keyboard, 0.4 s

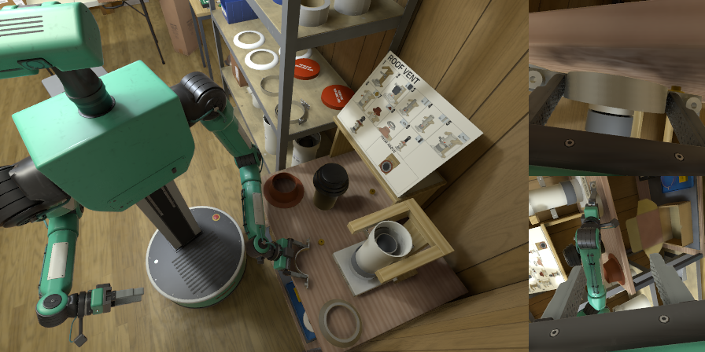R -401 891 154, 87 44 24, -43 90 -8, 68. L 140 1063 306, 85 52 -11, 13 0 99, 106. Base. Camera 1813, -1 83 55, 100 1 0

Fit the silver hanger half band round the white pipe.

L> r9 x12
